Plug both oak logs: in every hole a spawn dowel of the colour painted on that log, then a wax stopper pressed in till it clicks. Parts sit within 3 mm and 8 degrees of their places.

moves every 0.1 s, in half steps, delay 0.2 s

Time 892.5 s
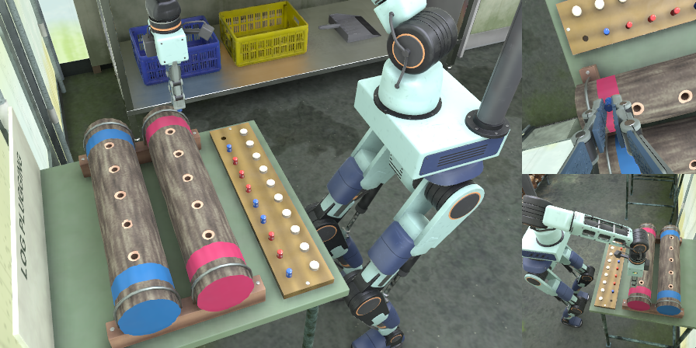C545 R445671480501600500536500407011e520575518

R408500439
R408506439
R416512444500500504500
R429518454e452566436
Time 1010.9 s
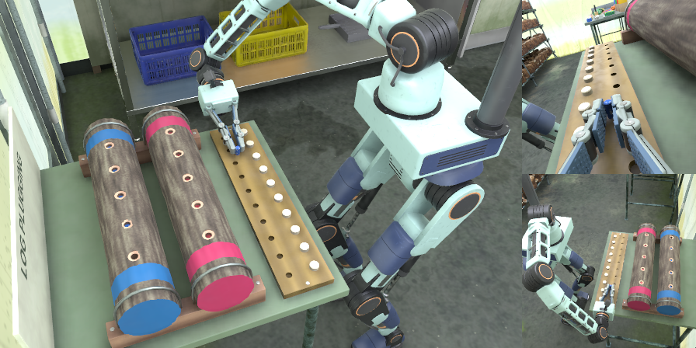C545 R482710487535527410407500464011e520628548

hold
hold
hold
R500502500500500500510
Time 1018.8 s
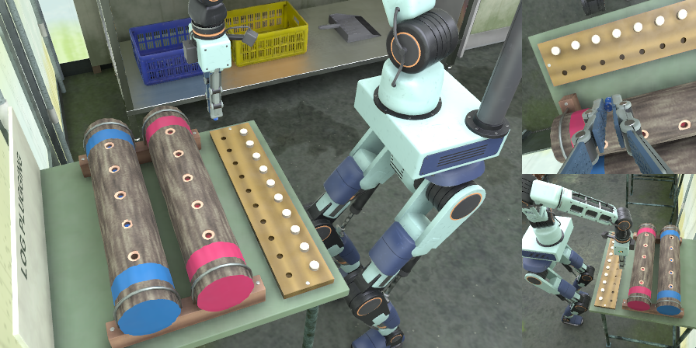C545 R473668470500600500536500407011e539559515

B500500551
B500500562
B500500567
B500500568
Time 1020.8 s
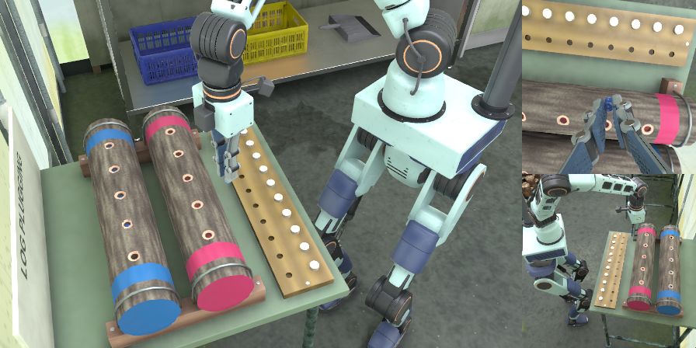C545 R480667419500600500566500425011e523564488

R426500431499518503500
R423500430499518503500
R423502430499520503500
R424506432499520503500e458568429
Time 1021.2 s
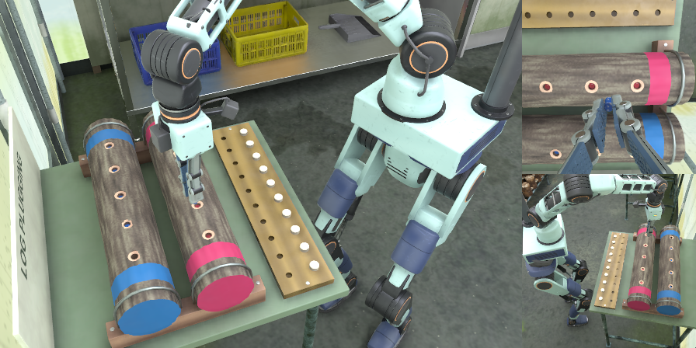C545 R464667404501600500555500416011e511575475

R428510435499518503500e462576429
R431516438499518503500e468584427
R443526450499516503500e477576434
R458532466499512503500
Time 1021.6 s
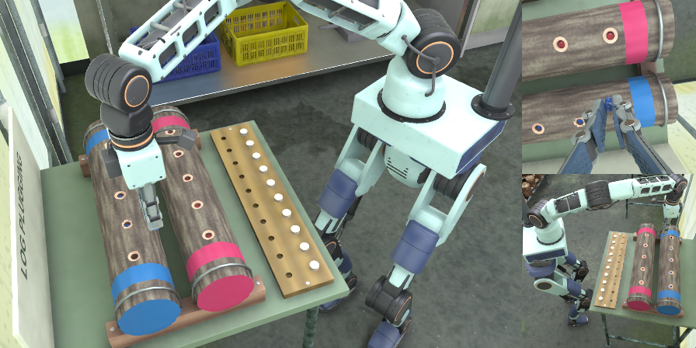C545 R448670389501600500542500409011e503592458

R475526480499508503500
R489520489
R497512497
hold
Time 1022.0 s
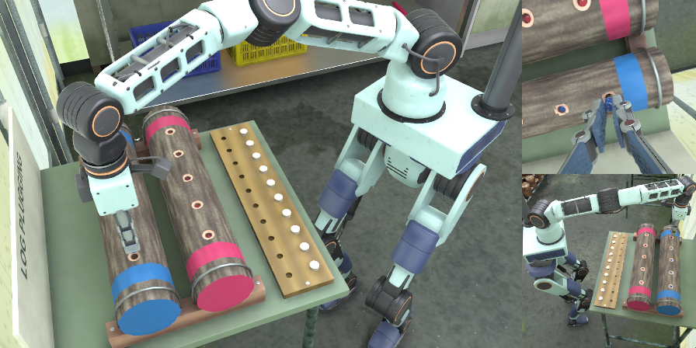C545 R442676384500600500536500407011e501601449

hold
hold
R500504500
R500510500500502500500
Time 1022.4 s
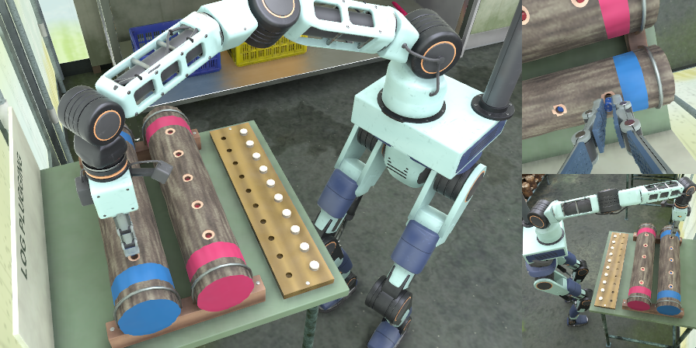C545 R442676384500600500536500407011e501601450

R500514500
R500516500500500500500
R500518500
R500518500
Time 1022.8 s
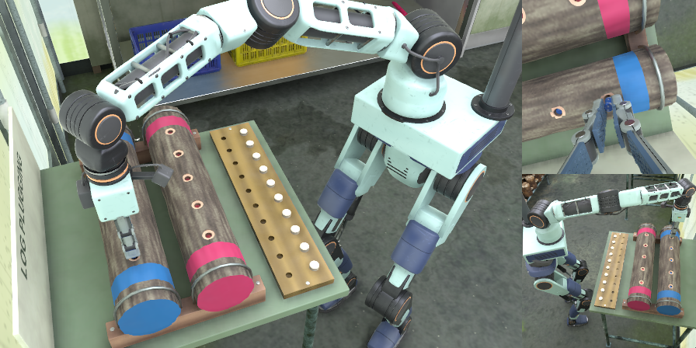C545 R442679384500600500536500407011e500602450

R500518500
hold
hold
R499500498500500500510
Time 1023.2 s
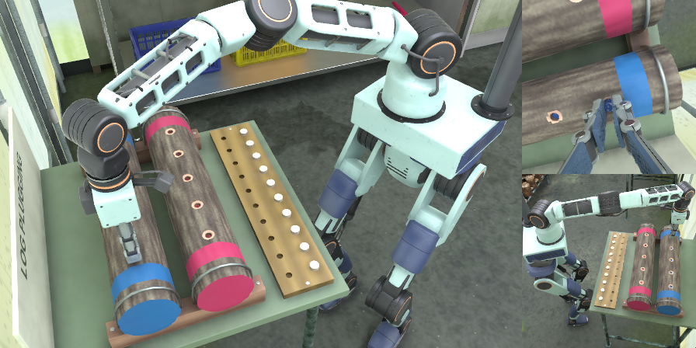C545 R442681384500600500536500407011e500603450

hold
hold
hold
R500496500500500500511
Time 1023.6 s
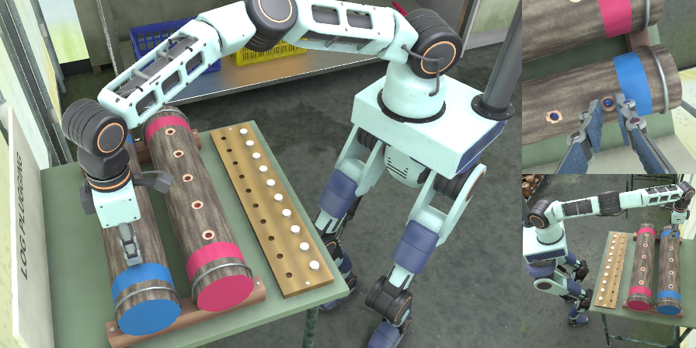C545 R442681384500600500536500407021e500603450

R503486501
R510474502
R535468507
R563468511
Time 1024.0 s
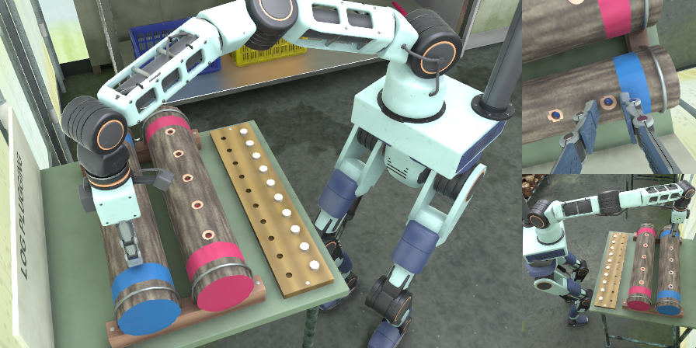C545 R443678384500600500536500407032e500601451

R587476516
R601490519
R605502519
R605506519
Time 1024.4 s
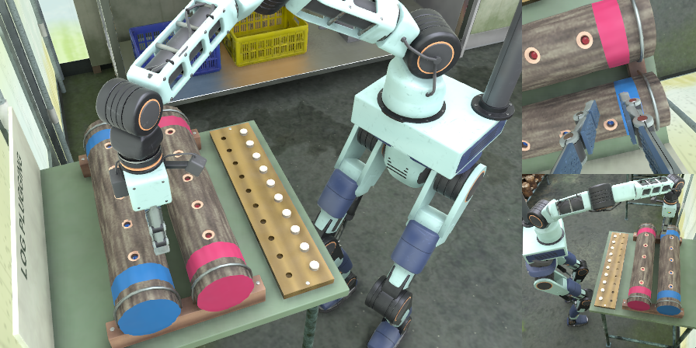C545 R461674387499600500536500407032e504587463

R605512519e533448532
R605516519
R605520517
R603522518
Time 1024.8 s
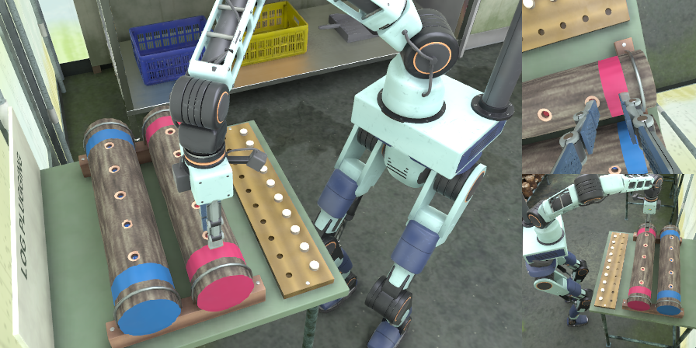C545 R484676392499600500536500407032e511575470

R600526517
R601532519
R598540518
R592548514
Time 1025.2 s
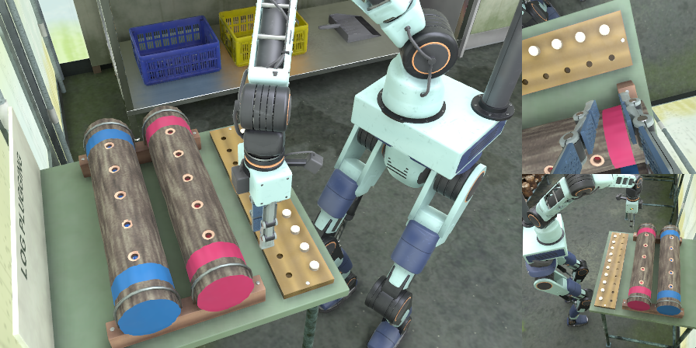C545 R506682396499600500535500407032e518568472

R581562512
R566574512
R542572508
R523564503e476530469
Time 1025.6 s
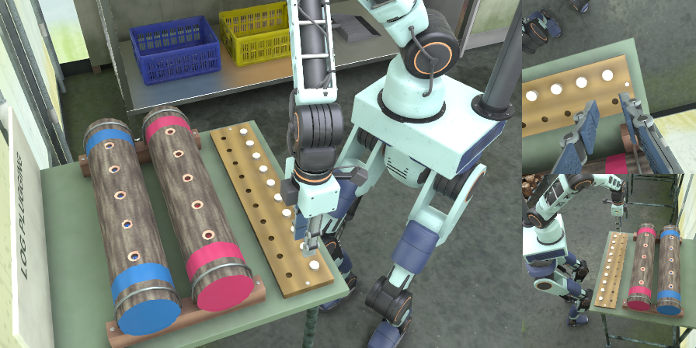C545 R524695399500600500536500407032e519567466

R510548502e472532484
R504530500e475526493
R500514500e488514498
Re496504502
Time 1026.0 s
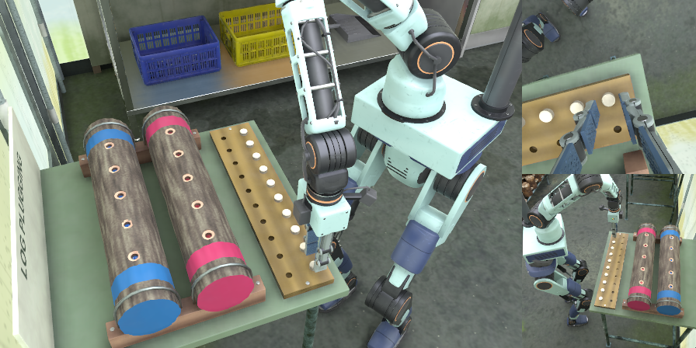C545 R528706400500600500536500407032e514574461

hold
hold
R500508500e494508500
R498516501e485518500
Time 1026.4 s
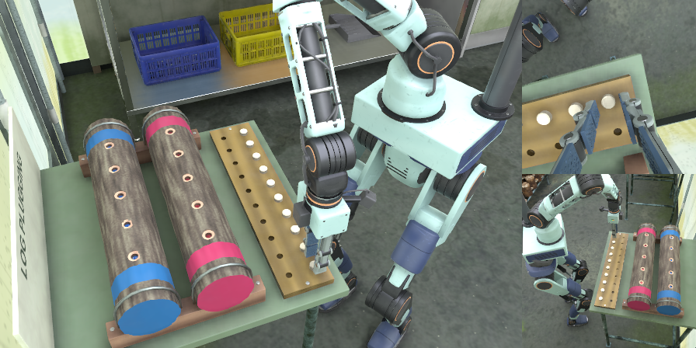C545 R527706400500600500536500407032e513574461

R498516501e484520502
R500512500e486518502
Re490510502
R500502500
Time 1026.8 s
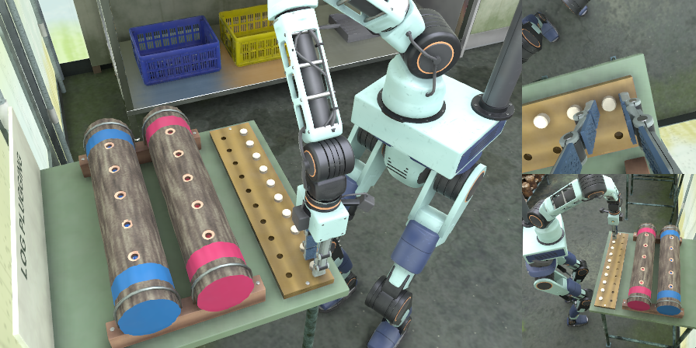C545 R527710400500600500536500407032e510578461

hold
R500500500500500500468
hold
hold
hold
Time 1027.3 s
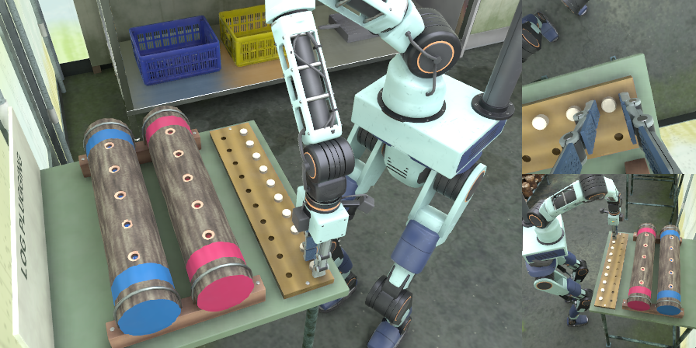C545 R527710400500600500536500407029e510579461

hold
hold
hold
hold
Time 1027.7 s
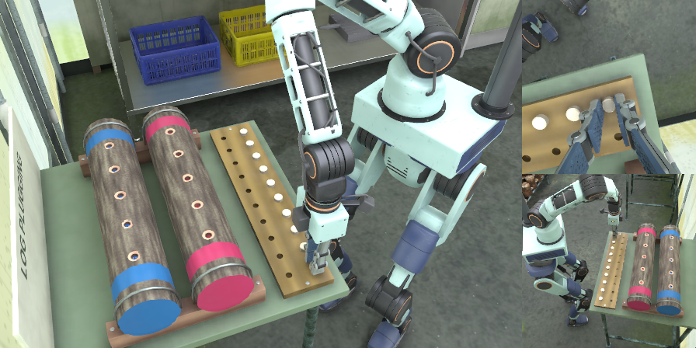C545 R527710400500600500536500407018e510579461

R500486500
R500468500
R494444500
R484424498
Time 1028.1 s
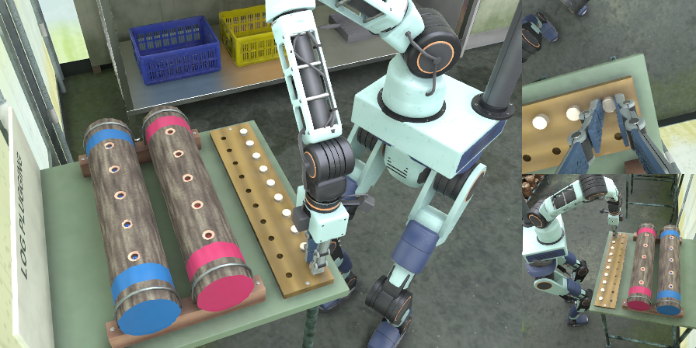C545 R527708400500600500536500407018e511577463

R465412493
R446414490
R425426486
R411440485
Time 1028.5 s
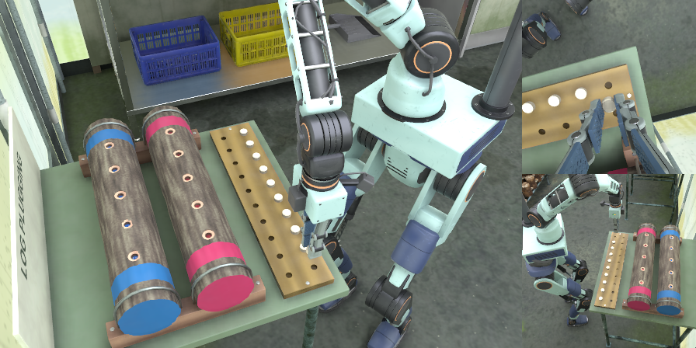C545 R522691399500600500536500407018e515570472

R402452482
R397460482
R395470481
R392476480
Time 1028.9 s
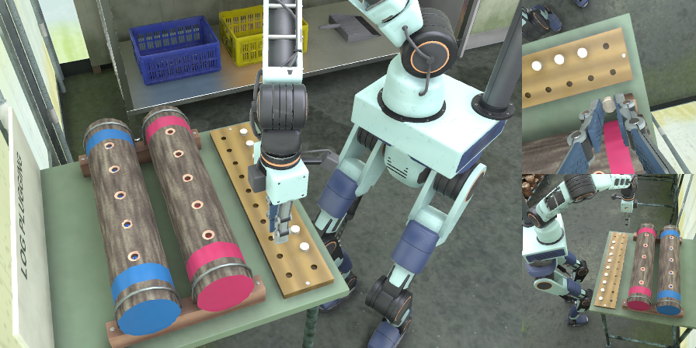C545 R502678395501600500536500407018e512574475

R393482482
R395486481
R392490480
R390494480
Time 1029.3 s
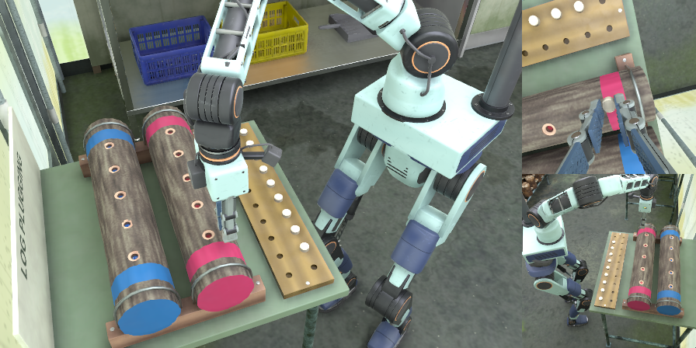C545 R479673391501600500536500407018e506582471

R392500480
R398506479
R413514482
R432520487
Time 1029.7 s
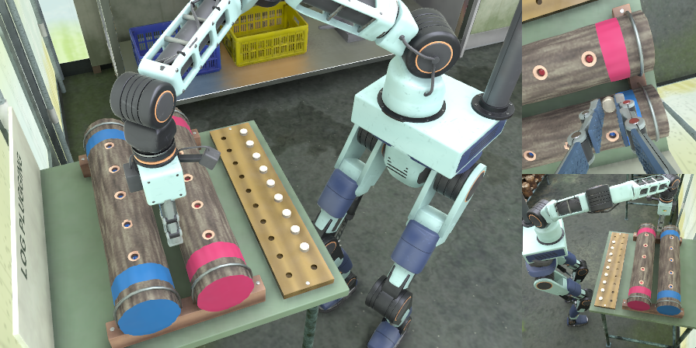C545 R456672386502600500536500407018e501595459

R458522492
R479522496
R493512499
hold
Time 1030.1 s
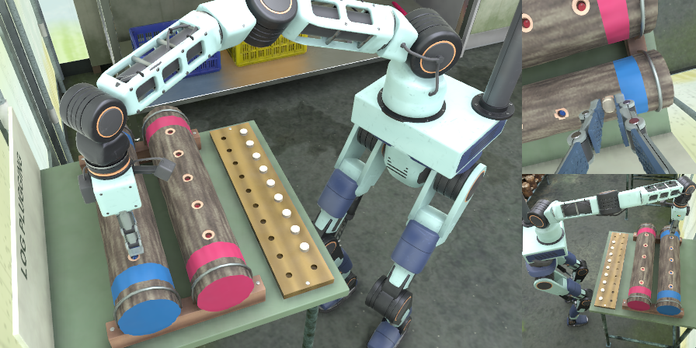C545 R443676384501600500536500407018e500603451

hold
hold
R499506498
R499512498
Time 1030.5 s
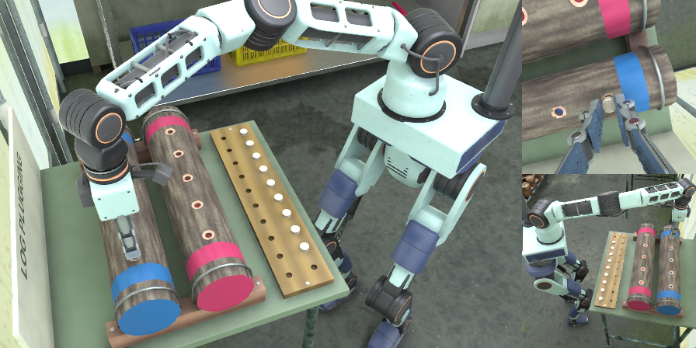C545 R442677384500600500536500407018e500603451

R500514500
R500516500
R500520500
R500524500
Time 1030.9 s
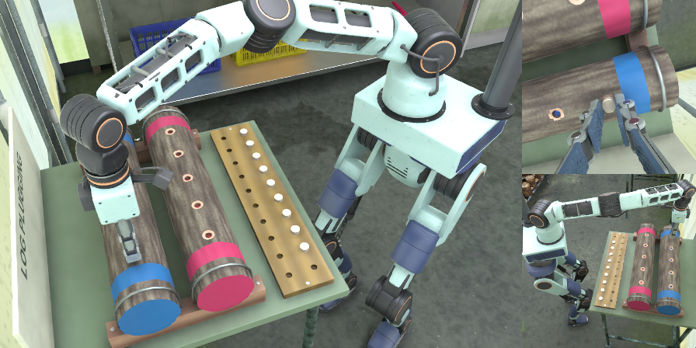C545 R442680384500600500536500407018e499605451

R500526500
R499534498
R499536498
R499534498
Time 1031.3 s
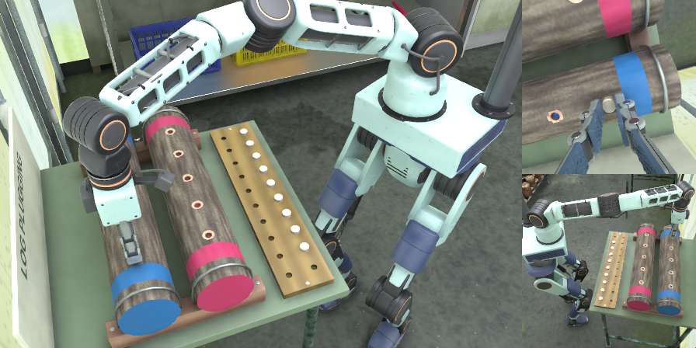C545 R442681384499600500536500407018e499605451

R499524498
R499512498
R499504498
R499498498
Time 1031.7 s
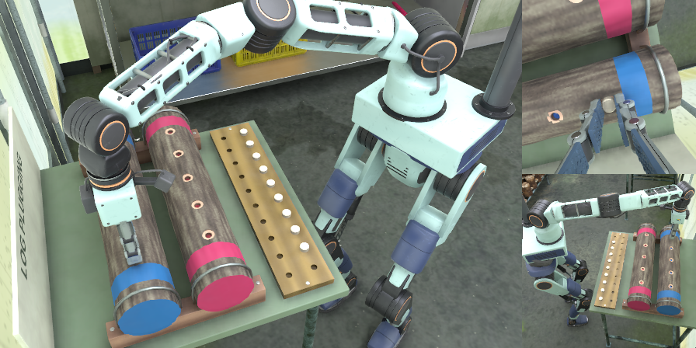C545 R442681384500600500536500407018e499605451

R499496498
hold
hold
R499496498498500501511
hold
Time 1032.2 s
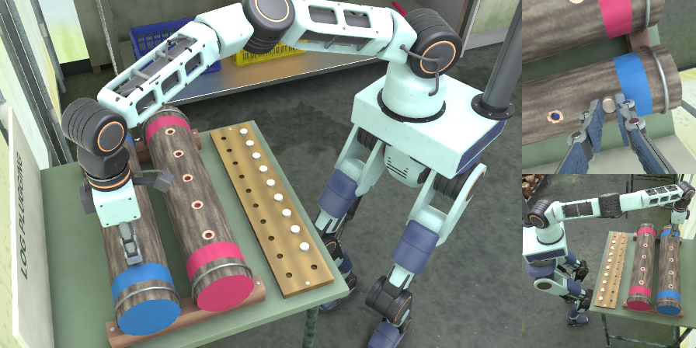C545 R442681384500600500536500407018e499605451

R502498499500500500500
hold
R503494501500500500503
R503482503
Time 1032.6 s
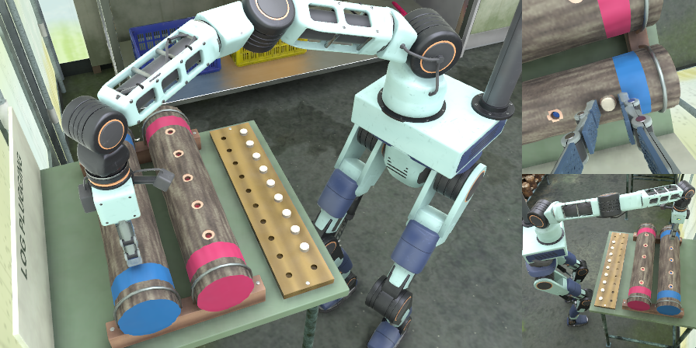C545 R442680384500600500536500407029e499604451

R520472507
R547468515
R573474526
R591488532
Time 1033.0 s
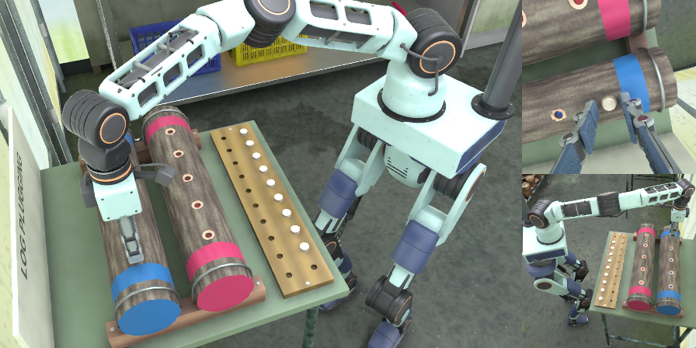C545 R446676385500600500536500407032e500598457

R598500533
R601506534
R603510535501500497500
R601514534
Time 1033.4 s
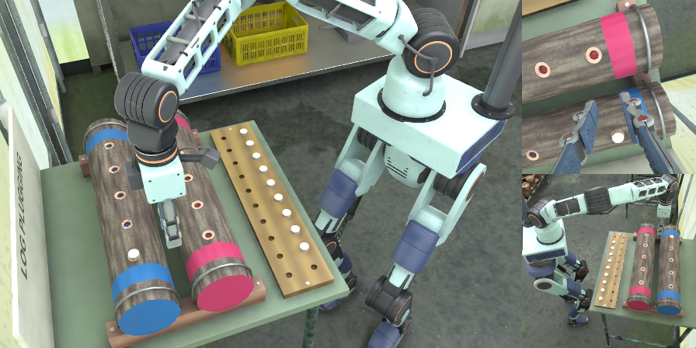C545 R465674392499600499536500407032e504585472

R600518532
R598522533
R598526533
R595530532
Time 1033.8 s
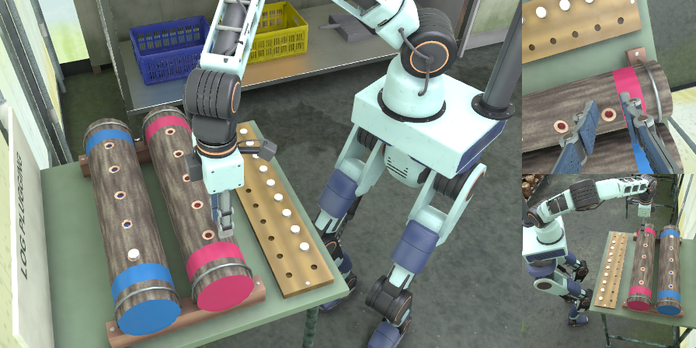C545 R487677399499600500536500407032e511575480

R593536531
R590544530
R582556527
R567568522
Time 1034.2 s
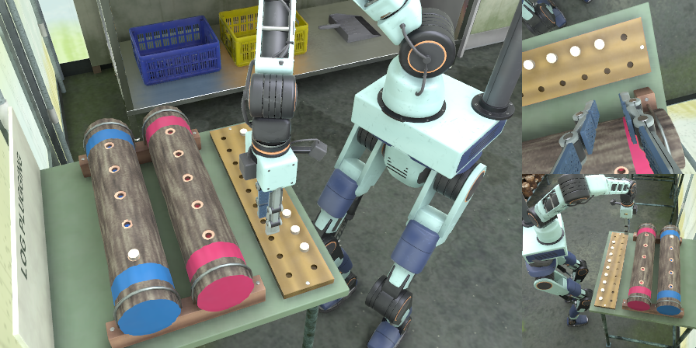C545 R508684407499600500535500406032e516569482

R550572516
R531570511
R515556505
R504538500
